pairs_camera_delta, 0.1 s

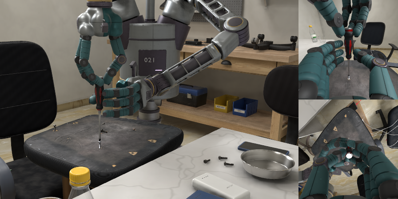R -167 -77 1236, -2 97 24, -96 5 -27, 22, tips 0 -22 232, 37 7 232, 0 28 234, -37 15 235. L -167 6 1279, -60 20 -77, -80 -16 58, 36, tips 0 33 232, 37 -31 235, 0 -31 235, -37 -31 235. Camera 461, 1 -97 -25

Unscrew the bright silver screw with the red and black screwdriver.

R: position x=+5 y=+0 z=+4 rotation rx=+0.1 ry=-26.0 rz=-7.0 grip=-15 thumb thumb_x=+0 thumb_y=+11 thumb_z=-4 index index_x=+0 index_y=+0 index_z=+1 middle middle_x=+0 middle_y=-6 middle_z=-2 ring ring_x=+0 ring_y=-8 ring_z=-3 | L: position x=+0 y=+0 z=+0 grip=+1 thumb thumb_x=+0 thumb_y=+0 thumb_z=+0 index index_x=+0 index_y=+0 index_z=+0 middle middle_x=+0 middle_y=+1 middle_z=+0 ring ring_x=+0 ring_y=+0 ring_z=+0
